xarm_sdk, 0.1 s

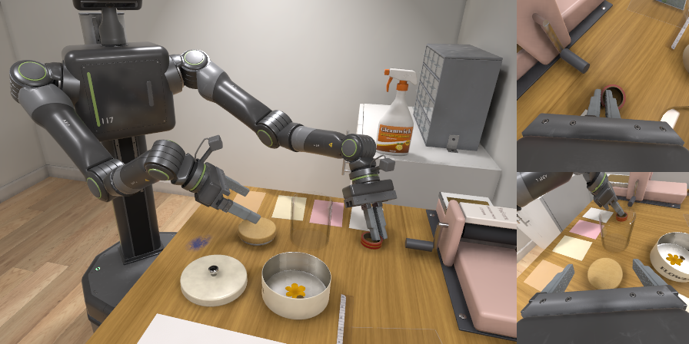R 636 144 91, 23 77 -59, 96 -29 0, 110. L 799 395 18, 60 -14 -79, -23 -97 0, 8. Camera 1254 -177 498, -79 44 -43, 49 87 0
right.set_servo_cartesian([636.5, 143.9, 91.2, -179.9, -54.0, 73.1])
right.set_gripper_position(850)
left.set_servo_cartesian([799.3, 394.8, 18.4, -179.9, -38.0, -13.3])
left.set_gripper_position(64)

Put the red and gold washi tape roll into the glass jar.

right.set_servo_cartesian([636.6, 143.9, 91.0, -179.8, -53.9, 73.1])
left.set_servo_cartesian([798.6, 395.1, 17.8, -180.0, -37.9, -13.2])
left.set_gripper_position(47)
